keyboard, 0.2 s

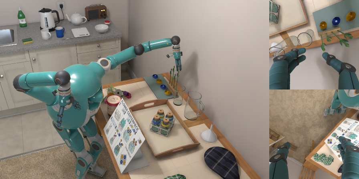R -319 949 1050, 0 100 0, 46 0 89, 126, tips 0 -75 146, 12 74 147, -12 74 147. L 381 1143 1861, 19 98 -10, 0 10 99, 44, tips 0 31 145, 12 -30 146, -12 -30 147. Base. Camera 1454, 1 59 80, 100 -2 0

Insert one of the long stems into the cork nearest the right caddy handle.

L> d9 w20 q3 j1
